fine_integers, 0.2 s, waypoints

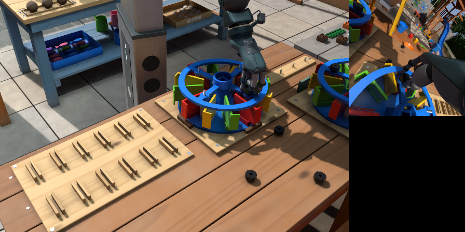R 81 -484 104, 0 0 -100, 1 -100 0, 3, tips 2 33 124, 27 59 125, 7 43 73. Base. Camera -365 -1194 680, 24 73 -64, 95 -31 0
8106,-48430,10450,-31414,-204,-4,315,229,3314,12433,2671,5918,12498,662,4341,7289,0,0,0

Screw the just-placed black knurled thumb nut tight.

8140,-48457,10447,-31419,-205,-22,0,1729,4414,12033,1971,5018,12098,661,4339,7213,-8,0,-5
